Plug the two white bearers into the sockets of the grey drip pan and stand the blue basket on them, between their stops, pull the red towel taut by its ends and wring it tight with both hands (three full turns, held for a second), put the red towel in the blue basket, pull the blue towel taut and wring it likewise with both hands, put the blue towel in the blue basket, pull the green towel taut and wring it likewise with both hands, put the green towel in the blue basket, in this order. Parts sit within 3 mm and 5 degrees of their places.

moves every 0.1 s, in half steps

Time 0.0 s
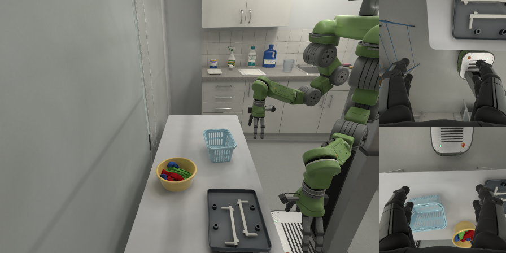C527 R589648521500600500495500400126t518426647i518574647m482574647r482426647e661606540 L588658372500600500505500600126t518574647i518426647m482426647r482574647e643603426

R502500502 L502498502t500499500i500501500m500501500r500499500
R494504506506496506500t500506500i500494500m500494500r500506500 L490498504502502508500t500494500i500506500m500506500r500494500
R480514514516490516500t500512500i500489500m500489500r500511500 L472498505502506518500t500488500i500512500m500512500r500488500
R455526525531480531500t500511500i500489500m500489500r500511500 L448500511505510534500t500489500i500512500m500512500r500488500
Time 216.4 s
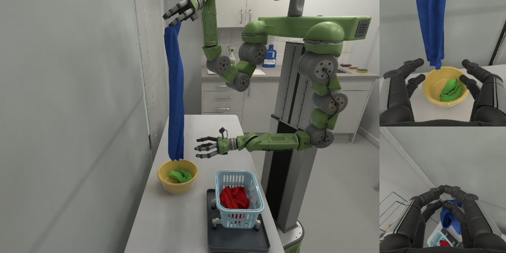C527 R482507483440534427441543569000t519499647i518507648m482506648r482492648e537560537 L510649479402516510512510599075t518545646i518455647m482455646r482545647e648630473

hold
hold
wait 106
L485500499
L466502495500498500500
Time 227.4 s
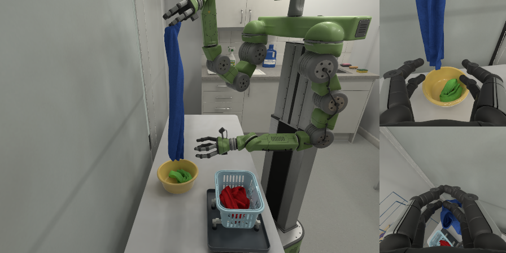C527 R482507483440534427441543569000t519499647i518507648m482506648r482492648e537560537 L508649479402517510512510599075t518545646i518455647m482455646r482545647e647631473

L448504491
L436508489500498500500
L431510487500496500500
L432508487
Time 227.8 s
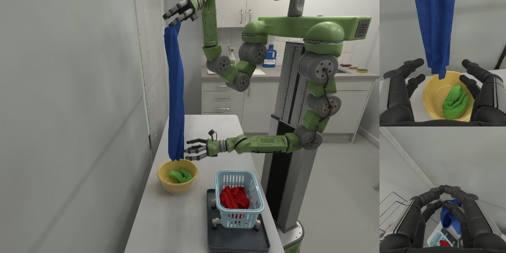C527 R482507483440534427441543569000t519499647i518507648m482506648r482492648e537560537 L495651476402516508509510599075t518545646i518455647m482455646r482545647e634633473

L444504489499498497500
L460502493
L480502495
hold
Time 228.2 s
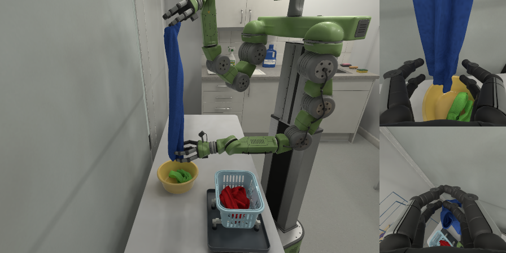C527 R482507483440534427441543569000t519499647i518507648m482506648r482492648e537560537 L485652474402517507509511599075t518545646i518455647m482455646r482545647e624633473

hold
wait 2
L502498501
hold
hold
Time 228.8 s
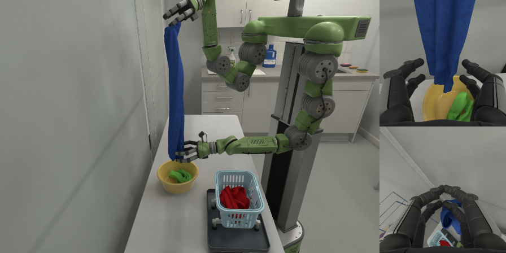C527 R482507483440534427441543569000t519499647i518507648m482506647r482492648e537560537 L486652474402517507509511599075t518545646i518455647m482455646r482545647e624633473

hold
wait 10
L502494501t500495500i500504500m500505500r500495500
L503492503i500505500m500506500
L503490503t500495500r500495500
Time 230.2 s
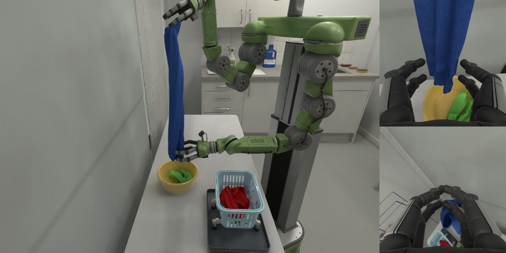C527 R482507483440534427441543569000t519499647i518507648m482506647r482492648e537560537 L486651474402517507509511599067t518541647i518458647m482459646r482541647e624633473

L503492503t500495500i500505500m500505500r500495500
L503492503t500495500i500505500m500505500r500495500
L503492503t500495500i500505500m500505500r500495500
Lt500495500i500505500m500505500r500495500
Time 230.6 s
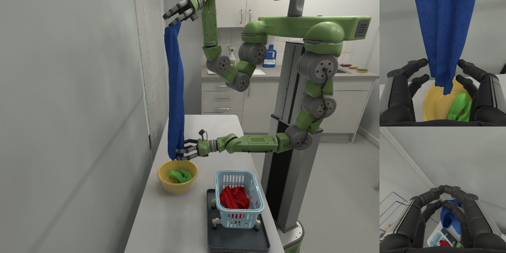C527 R482507483440534427441543569000t519499647i518507648m482506647r482492648e537560537 L486649475402517507509511599058t518536647i518463647m482463646r482537647e625633473

Lt500495500i500505500m500505500r500495500
Lt500495500i500505500m500505500r500495500
Lt500495500i500505500m500505500r500495500
Lt500495500i500505500m500504500r500495500
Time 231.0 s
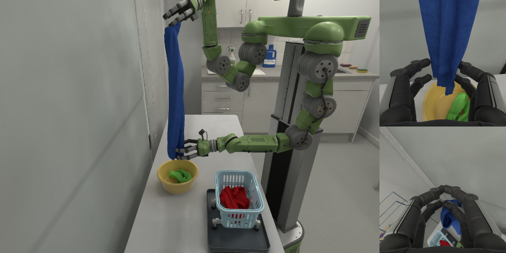C527 R482507483440534427441543569000t519499647i518507648m482506647r482492648e537560537 L486649475402517507509511599045t518529647i518469647m482469646r482531647e625633473

Lt500495500i500505500m500504500r500495500
Lt500495500i500505500m500504500r500495500
Lt500495500i500506500m500504500r500495500
Lt500495500i500506500m500504500r500495500
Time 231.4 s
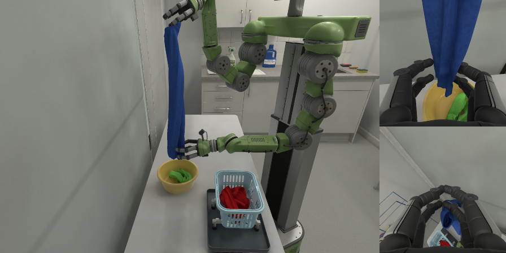C527 R482507483440534427441543569000t519499647i518507648m482506647r482492648e537560537 L486649475402517507509511599034t518524647i518474647m482473646r482526647e625633473

Lt500495500i500506500m500504500r500495500
Lt500495500i500506500m500504500r500495500
Lt500495500i500506500m500504500r500495500
Lt500495500i500506500m500504500r500495500
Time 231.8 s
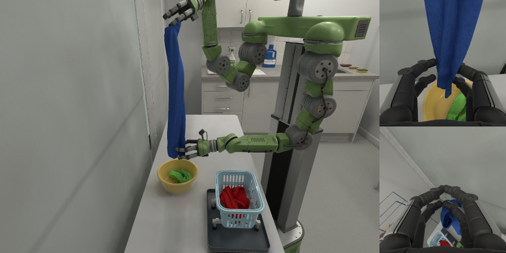C527 R482507483440534427441543569000t519499647i518507648m482506647r482492648e537560537 L486649475402517507509511599020t518517647i518482647m482478646r482519647e625633473

Lt500495500i500506500m500504500r500495500
Lt500495500i500506500m500504500r500495500
Lt500495500i500506500m500504500r500495500
Lt500495500i500506500m500504501r500495500
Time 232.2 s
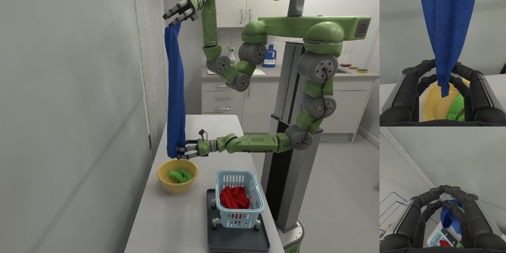C527 R482507483440534427441543569000t519499647i518507648m482506647r482492648e537560537 L486649475402517507509511599007t518511647i518488647m482483646r482514647e625633473

Lt500495500i500506500m500504501r500495500
Lt500495500i500506500m500505500r500495500
Lt500495500i500506500m500506500r500495500
Lt500495500i500507499m500506500r500495500
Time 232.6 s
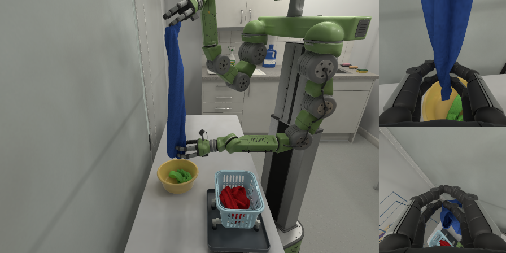C527 R482507483440534427441543569000t519499647i518507648m482506647r482492648e537560537 L486649475402517507509511599000t518508647i518492648m482487647r482509647e625633473

Lt500493500i500508499m500506500r500494500
Lt500497499i500504498m500506500r500494500
Lm500506499r500494499
Lm500508499r500494499
Lm500509498
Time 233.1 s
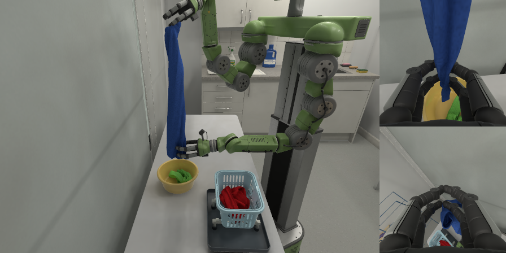C527 R482507483440534427441543569000t519499647i518507648m482506647r482492648e537560537 L486649475402517507509511599000t518507648i518491649m482490649r482506648e625633473

Lt500485492i500522489m500521489r500480489
Lt500471482i500540472m500539472r500461471
Lt500461470i500552452m500551452r500449451
Lt500461470i500553452
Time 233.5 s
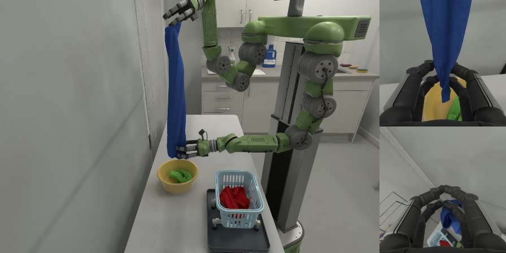C527 R482507483440534427441543569000t519499647i518507648m482506647r482492648e537560537 L486649475402517507509510599000t518505647i518492648m482492647r482505647e625633473

Lm500550454r500450453
hold
hold
hold
